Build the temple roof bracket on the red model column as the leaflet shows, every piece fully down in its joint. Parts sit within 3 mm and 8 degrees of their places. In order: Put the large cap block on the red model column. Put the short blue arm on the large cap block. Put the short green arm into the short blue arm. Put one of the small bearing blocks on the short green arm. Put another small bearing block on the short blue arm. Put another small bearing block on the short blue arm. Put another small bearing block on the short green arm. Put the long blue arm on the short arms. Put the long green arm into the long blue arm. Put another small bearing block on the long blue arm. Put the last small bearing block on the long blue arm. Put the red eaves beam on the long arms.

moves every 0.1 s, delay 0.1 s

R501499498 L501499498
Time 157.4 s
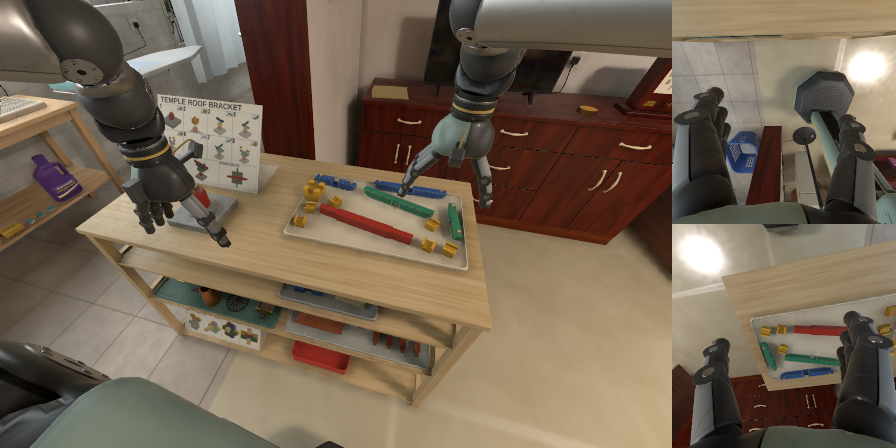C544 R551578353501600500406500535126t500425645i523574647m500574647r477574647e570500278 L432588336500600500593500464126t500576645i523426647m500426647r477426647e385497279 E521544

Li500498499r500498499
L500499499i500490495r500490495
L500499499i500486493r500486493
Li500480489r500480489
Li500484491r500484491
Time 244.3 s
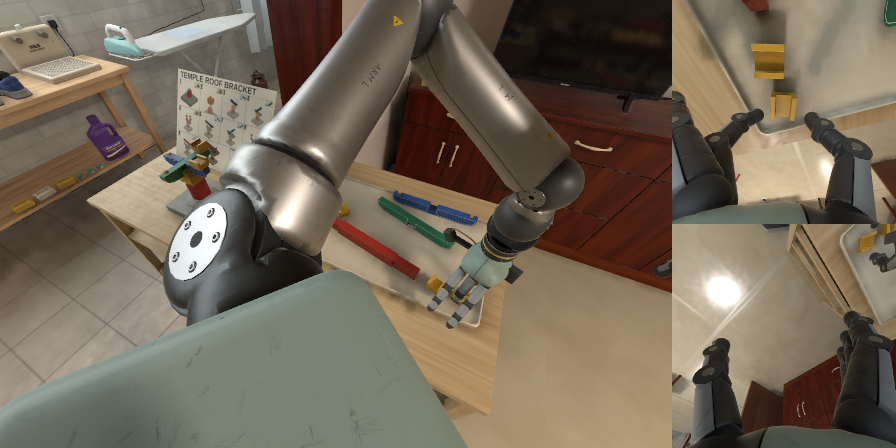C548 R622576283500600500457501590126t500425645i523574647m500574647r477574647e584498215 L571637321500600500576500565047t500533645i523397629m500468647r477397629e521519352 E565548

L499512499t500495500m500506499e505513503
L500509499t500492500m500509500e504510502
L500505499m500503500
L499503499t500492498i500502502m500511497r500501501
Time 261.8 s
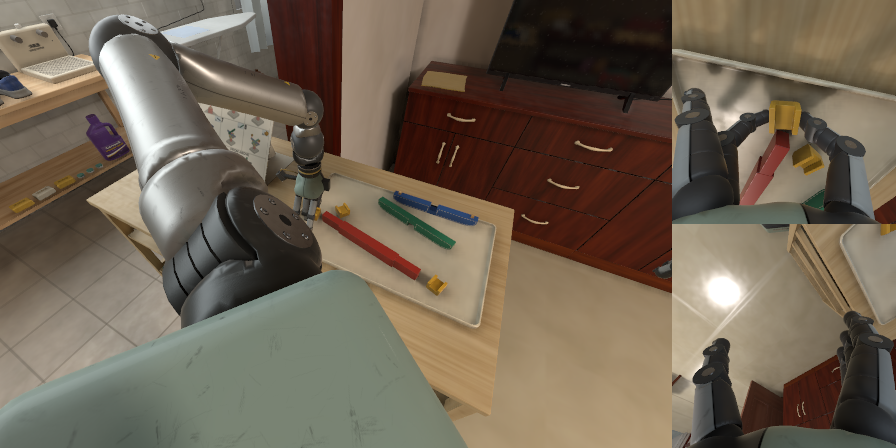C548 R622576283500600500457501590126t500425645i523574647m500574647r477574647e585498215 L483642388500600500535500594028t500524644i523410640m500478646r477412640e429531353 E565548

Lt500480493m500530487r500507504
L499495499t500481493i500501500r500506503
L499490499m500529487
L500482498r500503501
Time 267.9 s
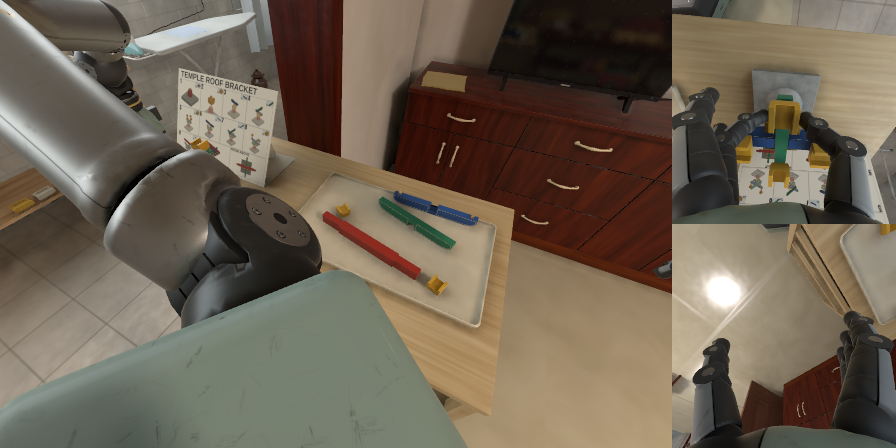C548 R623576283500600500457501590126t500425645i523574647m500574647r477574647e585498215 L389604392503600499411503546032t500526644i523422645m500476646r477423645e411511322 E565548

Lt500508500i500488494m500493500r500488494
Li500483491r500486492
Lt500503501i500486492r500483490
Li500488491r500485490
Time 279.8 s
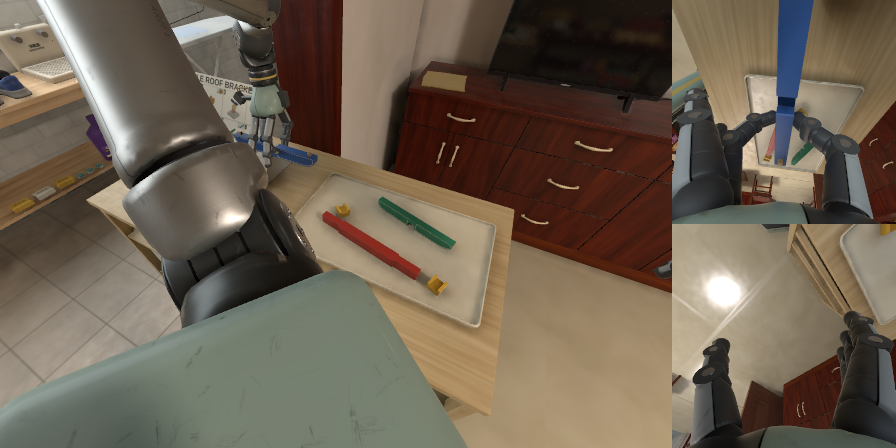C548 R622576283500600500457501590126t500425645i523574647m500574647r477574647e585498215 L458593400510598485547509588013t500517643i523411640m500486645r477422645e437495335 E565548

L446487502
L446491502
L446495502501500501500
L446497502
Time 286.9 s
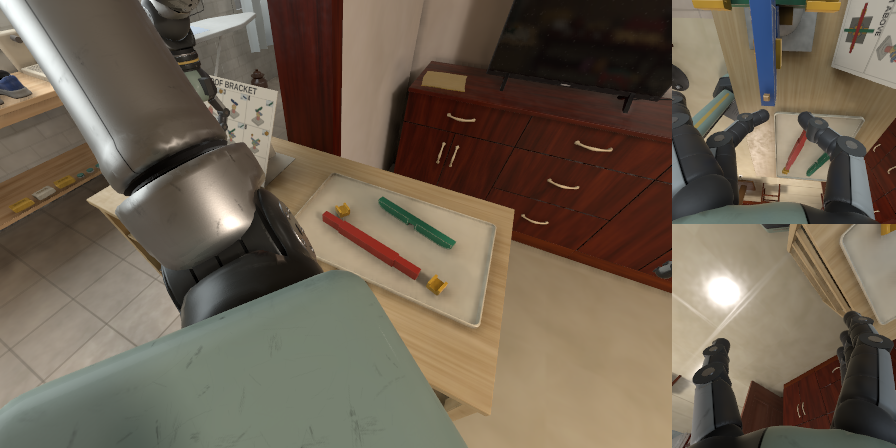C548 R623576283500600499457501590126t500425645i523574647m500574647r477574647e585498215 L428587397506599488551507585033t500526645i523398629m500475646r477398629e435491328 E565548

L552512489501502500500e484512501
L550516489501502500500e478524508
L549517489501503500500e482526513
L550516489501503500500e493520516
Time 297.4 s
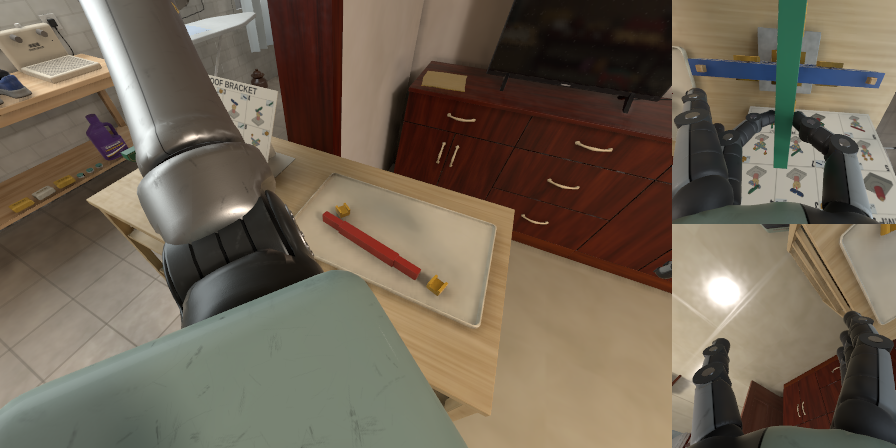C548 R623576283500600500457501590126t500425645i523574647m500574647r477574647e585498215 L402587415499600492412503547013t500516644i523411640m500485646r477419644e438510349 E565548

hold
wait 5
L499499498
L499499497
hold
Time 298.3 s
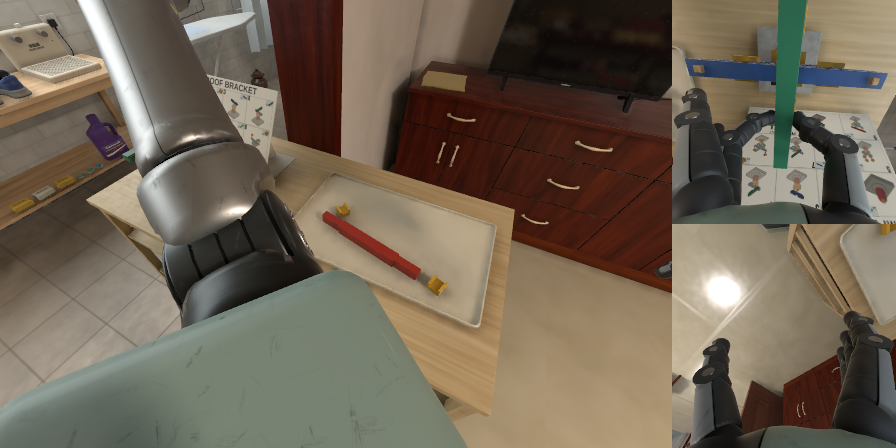C548 R623576283500600500457501590126t500425645i523574647m500574647r477574647e585498215 L402588415499600492412503547013t500516644i523411640m500485646r477419644e438510349 E565548

hold
L500499498
hold
L500499498500499500500
L500501499
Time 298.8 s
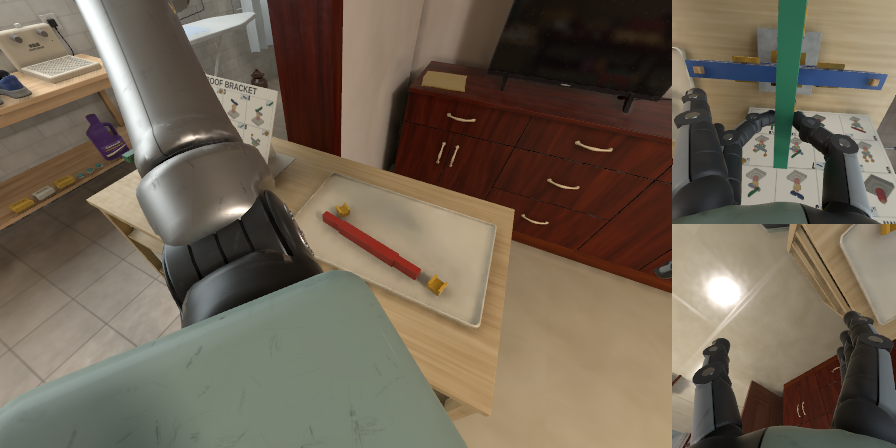C548 R623576283500600500457501590126t500425645i523574647m500574647r477574647e585498215 L402588414499600492412503547013t500516644i523411640m500485646r477419644e438510349 E565548

L499503499501500499500
L499503499
L499503499501499499500
L499504499
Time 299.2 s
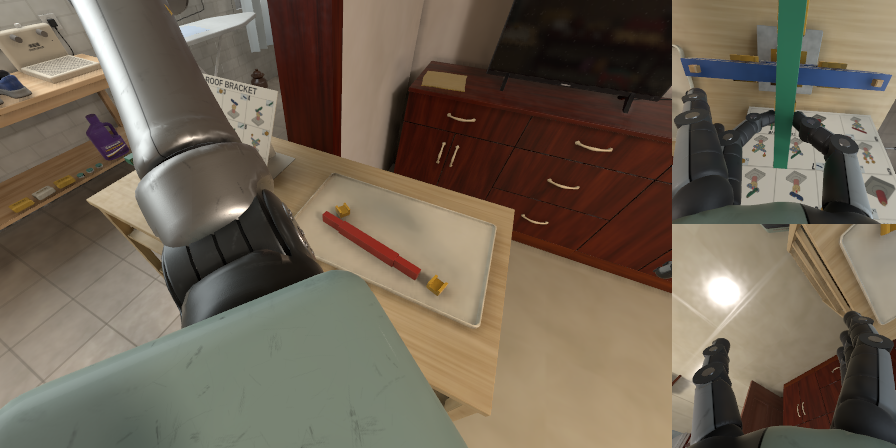C548 R623576283500600500457501590126t500425645i523574647m500574647r477574647e585498215 L402590415500600493411504546013t500516644i523411640m500485646r477419644e436511348 E565548

L499504498
L500504498
L500504498
L500504498
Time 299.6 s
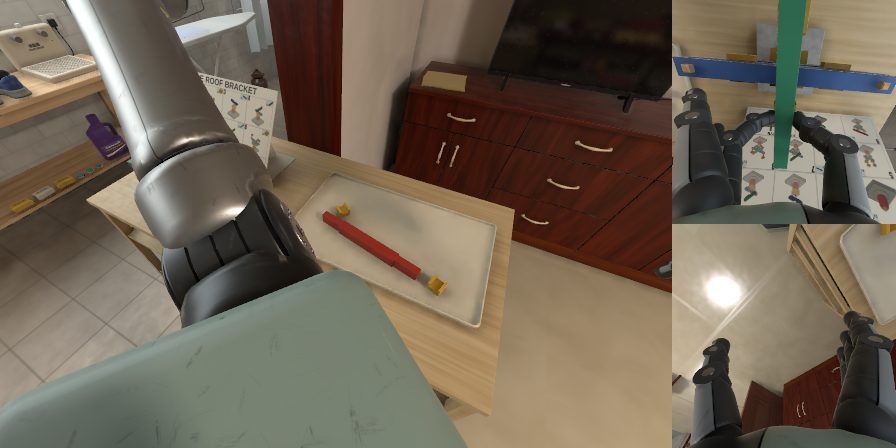C548 R623576283500600500457501590126t500425645i523574647m500574647r477574647e585498215 L402592415501600493411504546013t500516644i523411640m500485646r477419644e435512348 E565548

L499503498
L500504498
L500504498
L500504498
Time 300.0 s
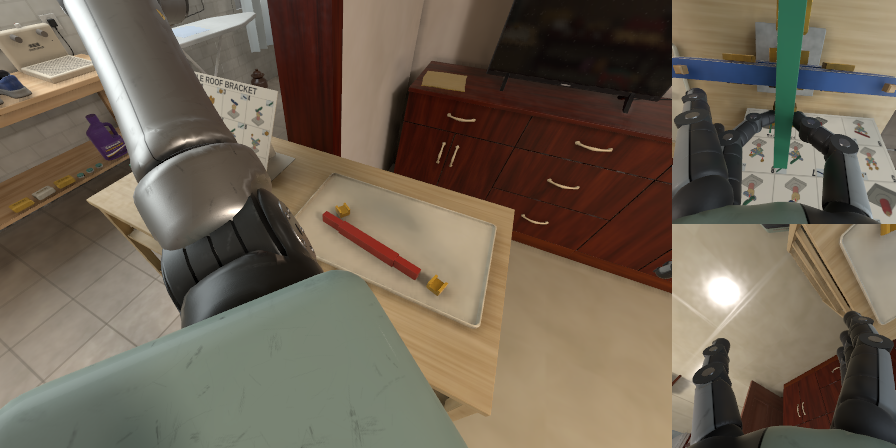C548 R623576283500600500457501590126t500425645i523574647m500574647r477574647e585498215 L402595415501600493411504546013t500516644i523411640m500485646r477419644e434513348 E565548

L499504498
L500505498
L500505498
L500504499500501500500
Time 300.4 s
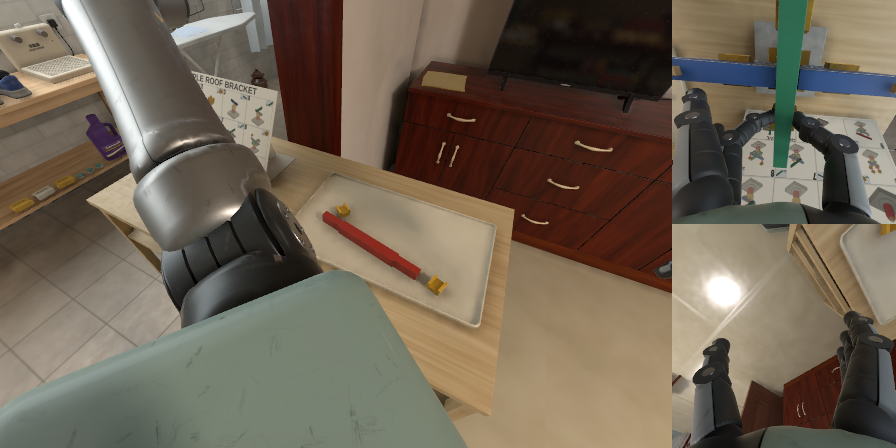C548 R623576283500600500457501590126t500425645i523574647m500574647r477574647e585498215 L402597415501600493411504546013t500516644i523411640m500485646r477419644e433514348 E565548

L499504498
hold
L500501498
hold
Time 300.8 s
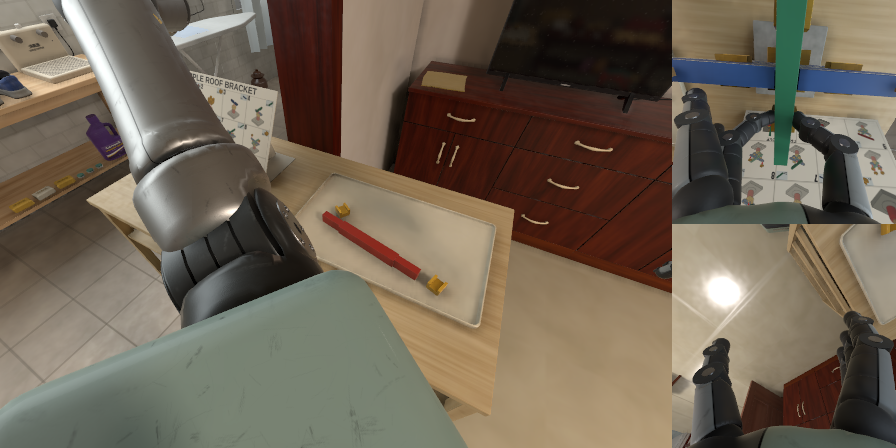C548 R623576283500600500457501590126t500425645i523574647m500574647r477574647e585498215 L401598415500600493412503547013t500516643i523411640m500485645r477419644e432515348 E565548

Lm500535480
hold
hold
L499499498
L499497498
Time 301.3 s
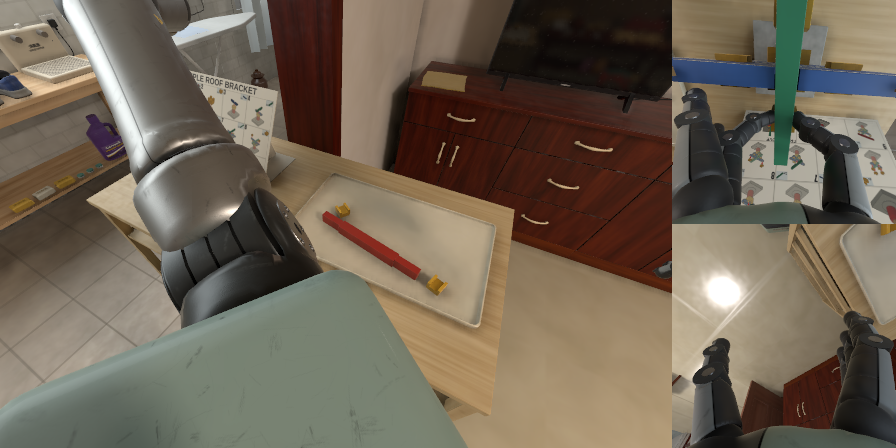C548 R623576283500600500457501590126t500425645i523574647m500574647r477574647e585498215 L401598415500600493412504547013t500516643i523411640m500485646r477419644e433515348 E565548

L500492498
L500486498
L500484498
L500485498
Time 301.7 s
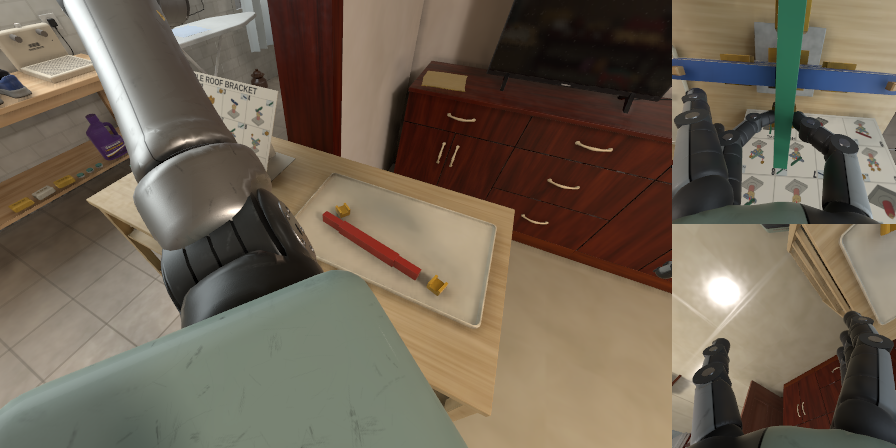C548 R623576283500600500457501590126t500425645i523574647m500574647r477574647e585498215 L402593415500600493412503547013t500516643i523411640m500485646r477419644e435513348 E565548

L500489499
L499493499
hold
L500498498
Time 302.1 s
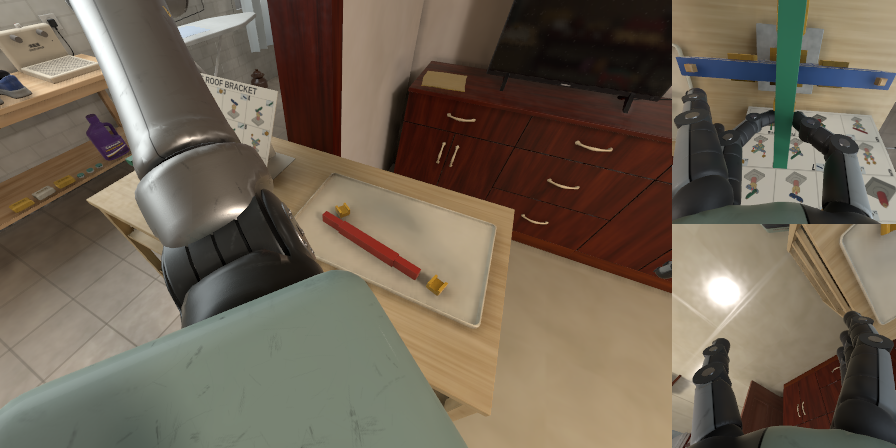C548 R623576283500600499457501590126t500425645i523574647m500574647r477574647e585498215 L401590415500600493412504547013t500516643i523411640m500485646r477419644e436512348 E565548

hold
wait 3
L499499498
hold
hold
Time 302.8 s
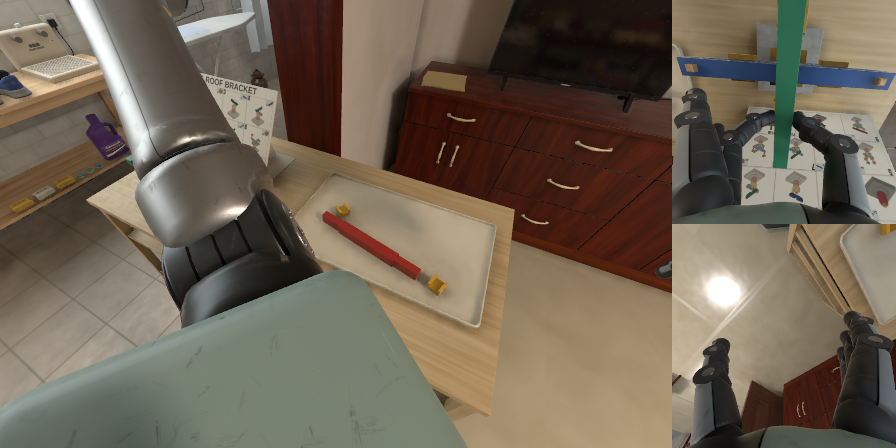C548 R623576283500600500457501590126t500425645i523574647m500574647r477574647e585498215 L401590415500600493412504547013t500516643i523411640m500485646r477419644e436512348 E565548

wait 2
L500499498501501500500
L500500497
L500502497
L499503498
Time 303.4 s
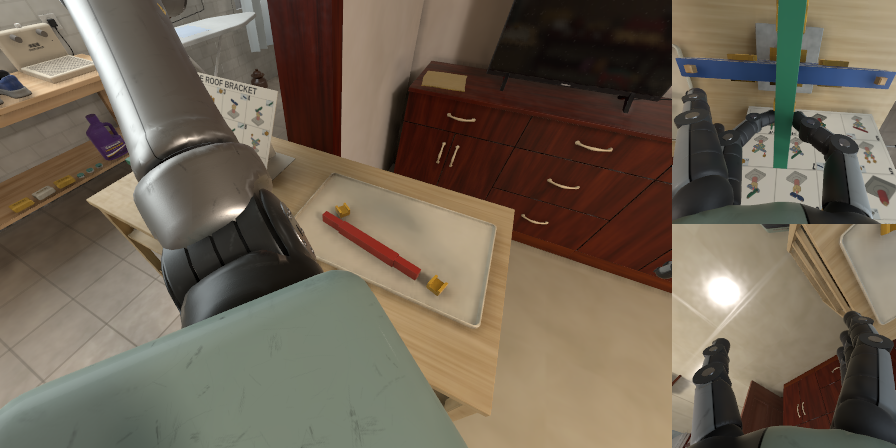C548 R623576283500600499457501590126t500425645i523574647m500574647r477574647e585498215 L402591415500600494412503548013t500516643i523411640m500485646r477419644e435511347 E565548

L500504499
L500505499
L500505498
L499504497
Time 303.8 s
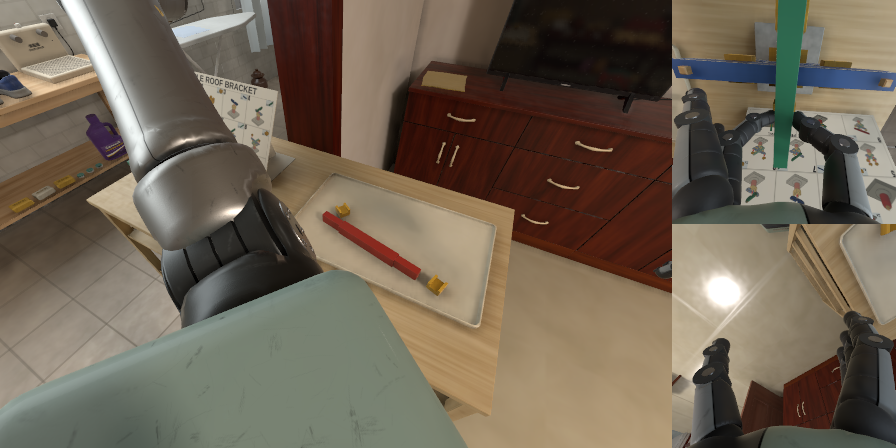C548 R623576283500600499457501590126t500425645i523574647m500574647r477574647e585498215 L402593415500600494412503548013t500516643i523411640m500485646r477419644e434512347 E565548

L499503498
L500504498
L500504498
L500504498
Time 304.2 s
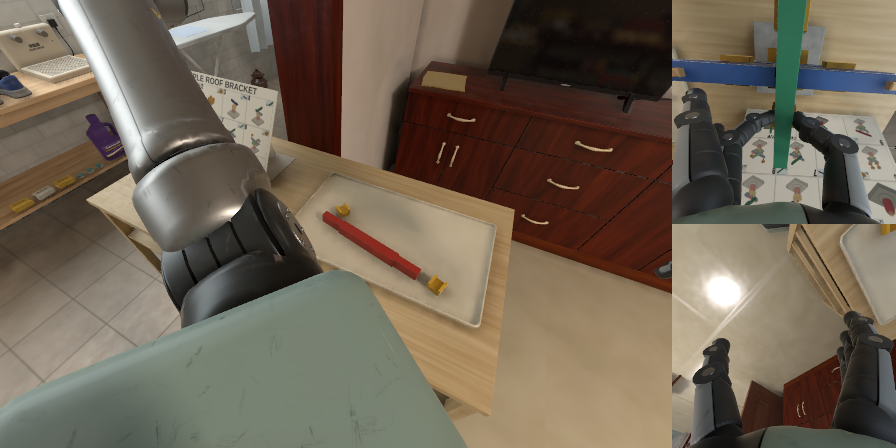C548 R623576283500600500457501590126t500425645i523574647m500574647r477574647e585498215 L402595415500600494412503548013t500516643i523411640m500485646r477419644e433513347 E565548

L500504499
L499504499
L499504499
L500503498
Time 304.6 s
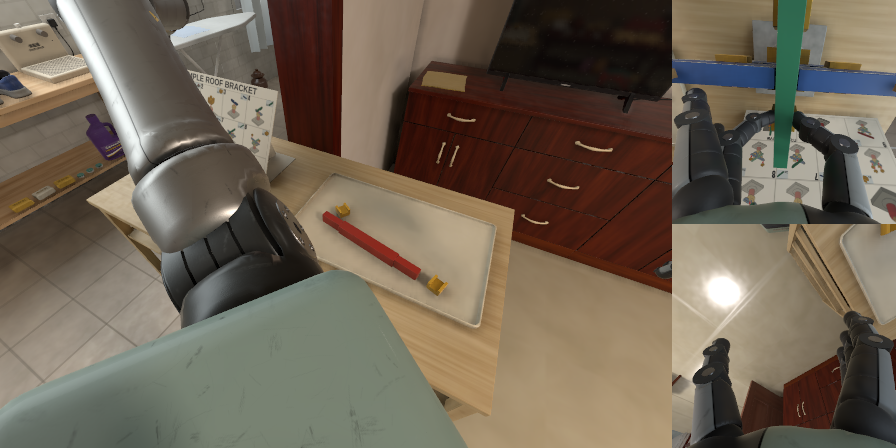C548 R623576283500600500457501590126t500425645i523574647m500574647r477574647e585498215 L401597415500600494412503548013t500516643i523411640m500485646r477419644e432514347 E565548

L500501498
hold
hold
hold
hold
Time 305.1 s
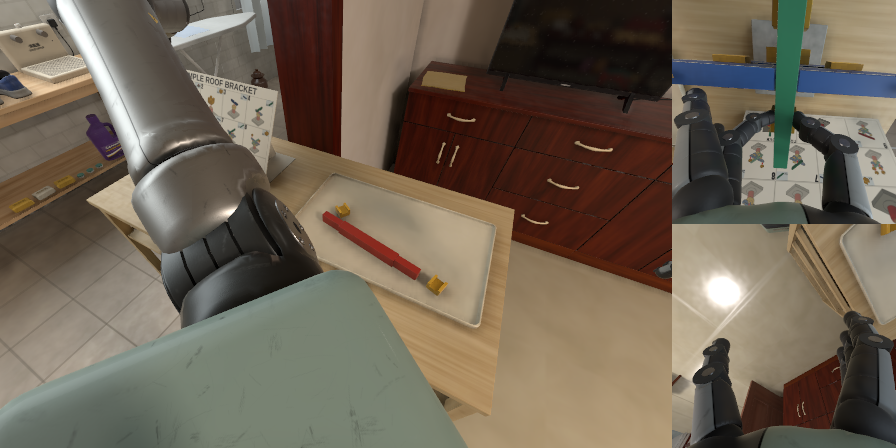C548 R623576283500600500457501590126t500425645i523574647m500574647r477574647e585498215 L401598415500600494412503548014t500517644i523411640m500485646r477419644e432514347 E565548

Lt500489496m500519492
Lt500501500m500501500
Lm500499500
hold
Lt500500499
Lt500501500m500499500
Lt500505500i500499499m500495500r500499499
Lt500507501i500493495m500494500r500489493
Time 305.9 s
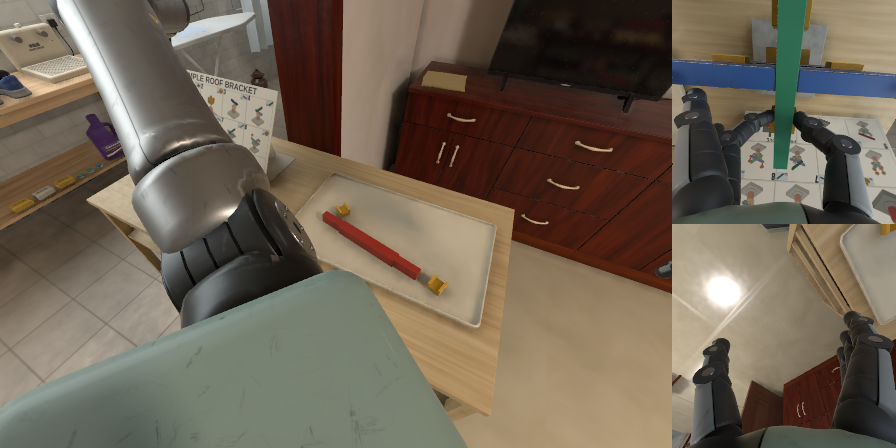C548 R623576283500600499457501590126t500425645i523574647m500574647r477574647e585498215 L402598415500600494412503548018t500519644i523411640m500483646r477419644e432515347 E565548

Lt500507501i500492494r500487492
Lt500504501i500491493r500487491
Lr500488491
Lr500491493
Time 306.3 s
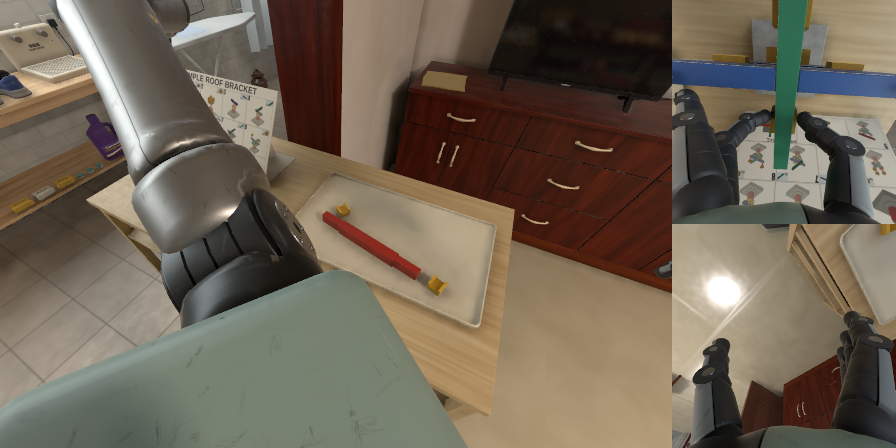C548 R623576283500600500457501590126t500425645i523574647m500574647r477574647e585498215 L402598415500600494412503548030t500525645i523404635m500477646r477406636e432515347 E565548

Li500496497r500493494
hold
L499497498i500496497
L499493498i500496496
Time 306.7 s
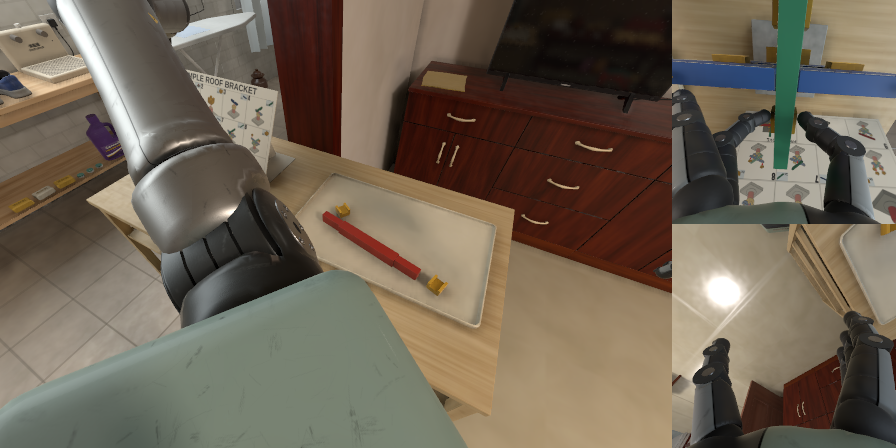C548 R623576283500600500457501590126t500425645i523574647m500574647r477574647e585498215 L402598415500600494412503548031t500525645i523401633m500477646r477399630e432514347 E565548

L500487498
L501480499i500496497r500499500
L500475499i500498498
L500476498i500496496
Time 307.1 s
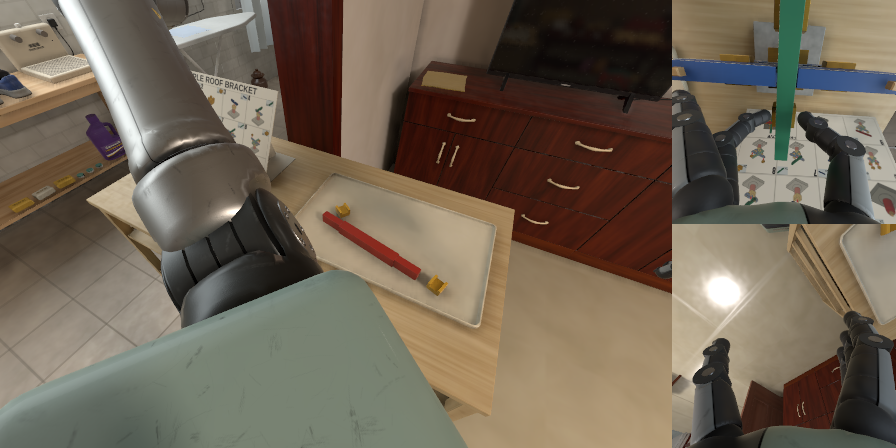C548 R623576283500600500457501590126t500425645i523574647m500574647r477574647e585498215 L402592415500600494412503548031t500525645i523400632m500477646r477397629e435511348 E565548

L500480498i500498498
L500487498
L499493498
hold
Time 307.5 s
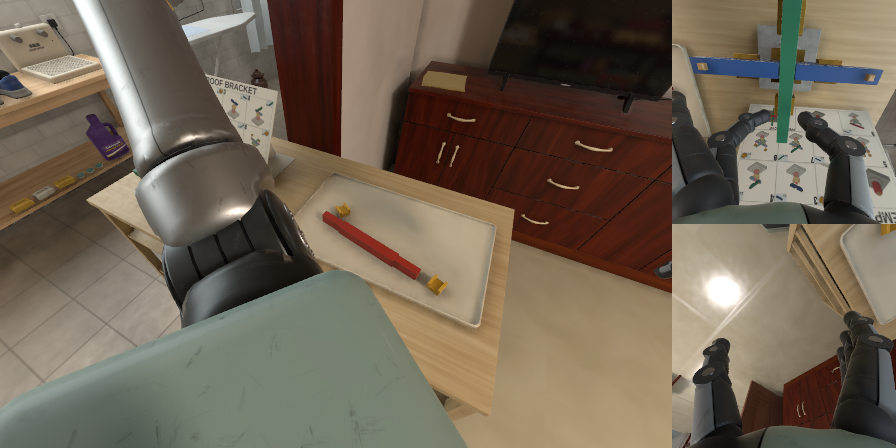C548 R623576283500600500457501590126t500425645i523574647m500574647r477574647e585498215 L402585415500600494412503548031t500525645i523397629m500477646r477397629e438509348 E565548

hold
L500499498
hold
B496502500
B485508500
